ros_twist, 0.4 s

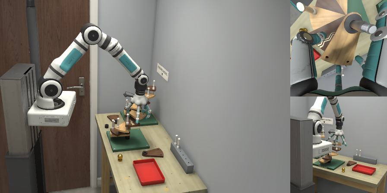R 555 174 206, -3 4 -100, 98 20 -2, 104, tips 0 -60 147, 112 -37 129, 35 49 146, -36 49 146, -111 -36 131. Base. Camera 409 -1472 1017, 10 92 -38, 99 -8 7

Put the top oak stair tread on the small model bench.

twist: {linear: {x: 0.000, y: 0.000, z: 0.000}, angular: {x: 0.00, y: 0.00, z: 0.00}}
gripper: {position: 0.090}
thumb: {thumb_x: 0.000, thumb_y: 0.018, thumb_z: 0.000}
index: {index_x: 0.000, index_y: 0.000, index_z: 0.000}
middle: {middle_x: -0.010, middle_y: -0.013, middle_z: 0.000}
ring: {ring_x: 0.011, ring_y: -0.016, ring_z: 0.000}
little: {little_x: 0.000, little_y: 0.000, little_z: 0.000}
cmd_vel: {linear: {x: 0.000, y: 0.000}, angular: {z: 0.000}}
